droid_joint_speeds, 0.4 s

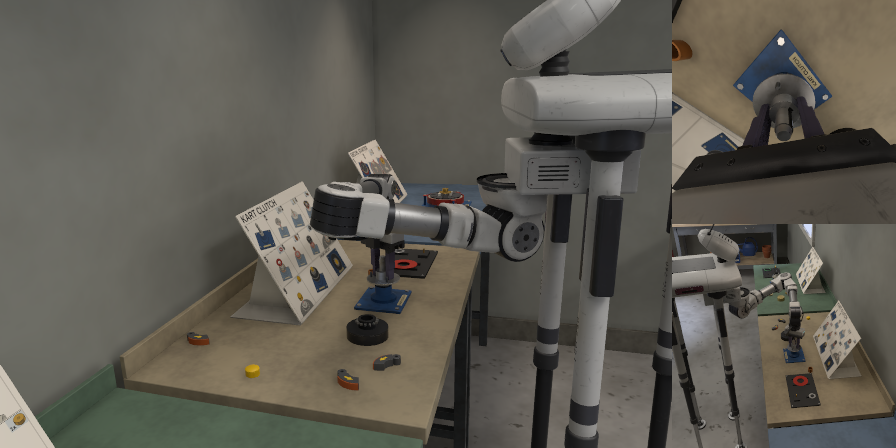R joints -27 102 87 132 79 83 -154, 513 -228 79, -1 -1 -100, -76 64 0, 36. Torso joints 637. Base. Camera 412 1125 584, 15 -95 -26, -99 -15 -4

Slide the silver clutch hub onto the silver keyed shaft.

[0.00, 0.00, 0.01, 0.00, 0.00, 0.00, 0.00, 0.56, 0.000, 0.000, 0.000, 0.000]
